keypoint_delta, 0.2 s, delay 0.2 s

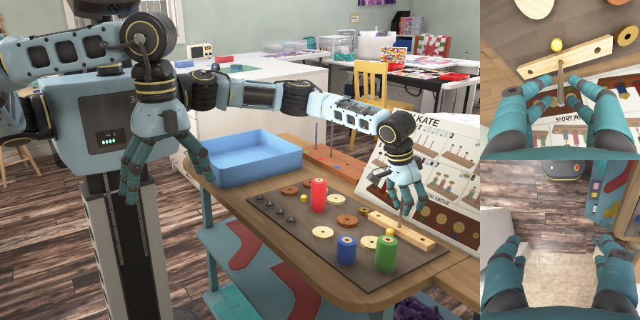R -128 254 557, 0 100 0, 85 0 53, 112, tips 19 -66 131, 19 66 131, -19 66 131, -19 -66 131. L 412 498 877, 25 97 4, -16 0 99, 22, tips 19 19 131, 19 -19 131, -19 -19 131, -19 19 131. Base. Camera 1408, -2 37 93, 100 5 0

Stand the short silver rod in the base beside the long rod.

R500500500500500500500500500 L500501500501501490498501508t500496500i500505500m500504500r500495500 B500500500
